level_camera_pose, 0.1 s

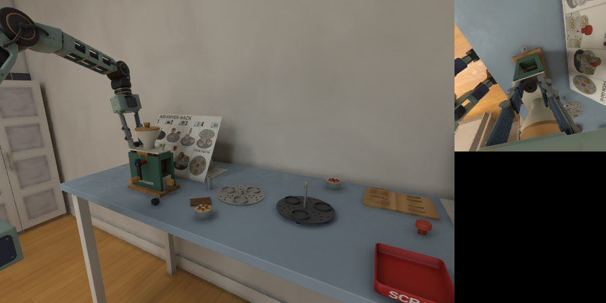R -375 183 937, 20 97 -15, 60 0 80, 34. Base. Camera 373, -1 25 97, 100 2 0
R406546484520597485560500580034 B500500500

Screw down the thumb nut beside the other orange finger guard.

R406546484525597497512500599034
